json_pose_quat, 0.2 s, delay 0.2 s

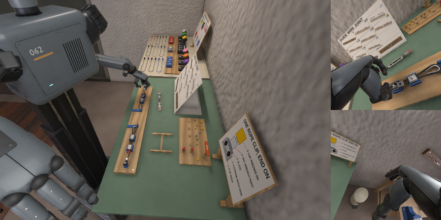R 477 -284 532, 0 0 -100, 100 0 0, 96, tips 17 -13 122, 29 106 123, 6 107 125, -18 107 121. L 73 492 104, -1 0 -100, -83 -56 1, 10, tips 17 -28 107, 26 -64 108, 6 -44 73, -13 -40 66. Base. Camera 671 -300 794, -34 65 -68, 88 47 2
{"right": {"position": [0.477, -0.284, 0.532], "rotation": [0.000, -0.707, -0.707, 0.000], "gripper": 0.096, "thumb": [0.017, -0.013, 0.122], "index": [0.029, 0.106, 0.123], "middle": [0.006, 0.107, 0.125], "ring": [-0.018, 0.107, 0.121]}, "left": {"position": [0.073, 0.492, 0.104], "rotation": [0.002, 0.883, -0.470, -0.005], "gripper": 0.010, "thumb": [0.017, -0.028, 0.107], "index": [0.026, -0.064, 0.108], "middle": [0.006, -0.044, 0.073], "ring": [-0.013, -0.040, 0.066]}, "base": [0.000, 0.000, 0.000]}

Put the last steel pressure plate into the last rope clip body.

{"right": {"position": [0.477, -0.283, 0.532]}, "left": {"position": [0.080, 0.483, 0.082], "rotation": [0.000, 0.823, -0.568, -0.001], "gripper": 0.012, "thumb": [0.017, -0.027, 0.108], "index": [0.026, -0.066, 0.109], "middle": [0.006, -0.044, 0.076], "ring": [-0.013, -0.041, 0.067]}}
